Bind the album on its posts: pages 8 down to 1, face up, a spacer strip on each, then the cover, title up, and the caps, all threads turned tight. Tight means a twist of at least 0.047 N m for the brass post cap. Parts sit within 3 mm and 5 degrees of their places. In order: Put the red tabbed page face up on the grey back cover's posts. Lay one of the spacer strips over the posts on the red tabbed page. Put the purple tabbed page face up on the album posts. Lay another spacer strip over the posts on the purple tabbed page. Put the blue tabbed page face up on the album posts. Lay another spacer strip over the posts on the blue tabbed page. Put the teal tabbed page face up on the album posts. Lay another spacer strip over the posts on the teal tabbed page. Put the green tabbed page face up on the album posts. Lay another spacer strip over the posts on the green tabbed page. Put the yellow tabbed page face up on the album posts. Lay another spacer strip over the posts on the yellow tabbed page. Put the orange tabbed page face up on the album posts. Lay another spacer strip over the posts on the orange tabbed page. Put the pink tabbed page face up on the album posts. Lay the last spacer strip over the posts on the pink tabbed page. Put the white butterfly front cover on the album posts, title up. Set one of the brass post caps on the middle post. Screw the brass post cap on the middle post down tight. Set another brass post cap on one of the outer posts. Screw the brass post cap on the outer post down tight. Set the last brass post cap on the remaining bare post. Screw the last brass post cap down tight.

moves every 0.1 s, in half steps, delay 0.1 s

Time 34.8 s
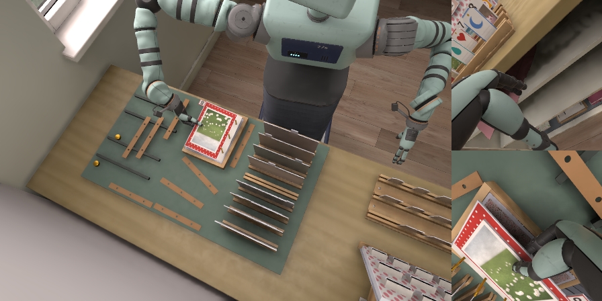C567 R454751381588517456485598509000t513531605i517544606m503543605e425674457 L634777361500600501526499597081t513510603i518411604m503410605e674731448

hold
R499498502500500500500
hold
hold
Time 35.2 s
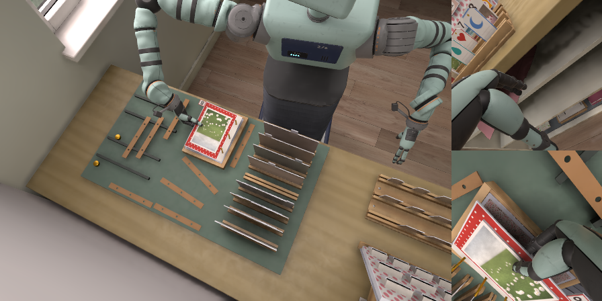C567 R454750381588517456485598510000t513531605i517544606m503543605e425674457 L634777361500600501526499597081t513510603i518411604m503410605e674731448

hold
Rt500513495i500493497m500499500
R501500503499500502500t500506498i500496499
R502502504500500507500t500499500i499500500m500500499
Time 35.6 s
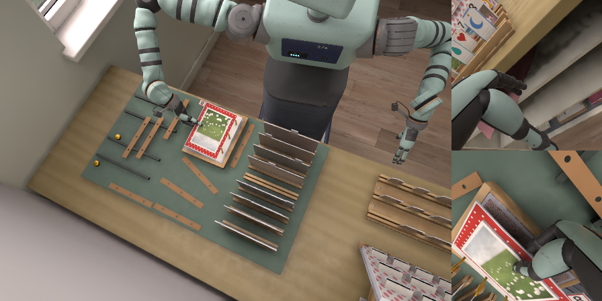C567 R454751381588517455485598510000t513531604i518544606m503544606e425674457 L634777361500600501526499597081t513510603i518411604m503410605e674730449

R504500505507498516500t500499500i499501500m500501499
R505498503511496524500t500499500i500502500m500503500
R503496502514496530500t500499500i500503500m500505501
R504496500515498533500t500497500i500508501m500506501
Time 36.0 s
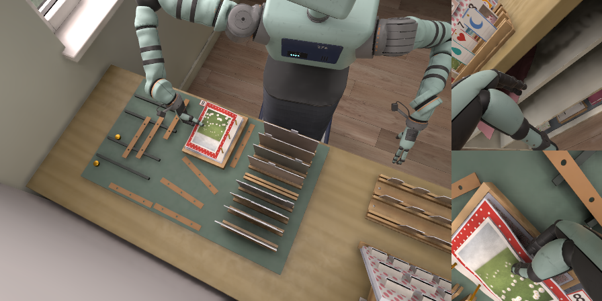C567 R454751381585532459472595515003t513528605i517544606m503544605e425673458 L634777361500600501526499597081t513510603i518411604m503410605e674730449

R503496499515498536500t500493499i500513499m500510500
R503496499515498536500i501516499
R499498502515500536500t500498500i501509499m500505500
R495500504517500537500t500501500i501501499m500503500
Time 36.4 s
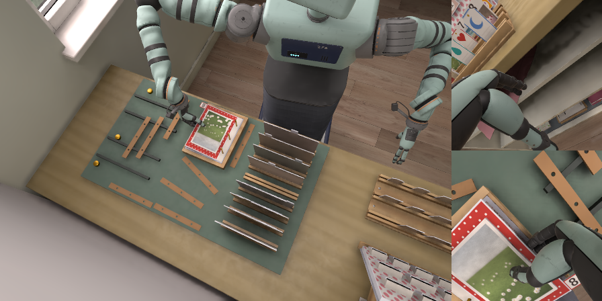C567 R454752381574558465448581525019t513522604i517556606m503552605e425672456 L634777361500600501526499597081t513510603i518411604m503410605e674730449

R489502507518500535500m500504501
R483500508516500534500
R476494511515500536500m500504501
R474490515515500536500m500501500
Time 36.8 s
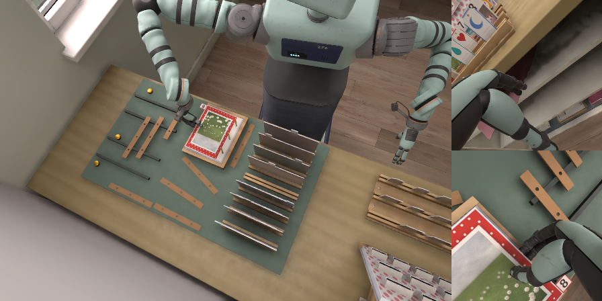C567 R451753383555579474428561534018t513524604i518555605m503555605e424674452 L634777361500600501526499597081t513510603i518411604m503410605e674730449

R473484516515500533500m500499500
R474480515515500528500
R479482511511500521500
R489486507507500511500
